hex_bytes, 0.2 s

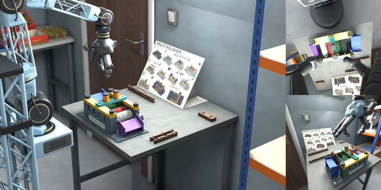R -187 820 2160, 1 100 2, -37 -1 93, 60, tips 0 -43 167, 30 125 157, 0 41 169, -30 125 157. Base. Camera 1104, 0 40 92, 100 0 0

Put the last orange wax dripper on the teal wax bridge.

8008047C68008008009AA800800800800800800800800800800800800800800800
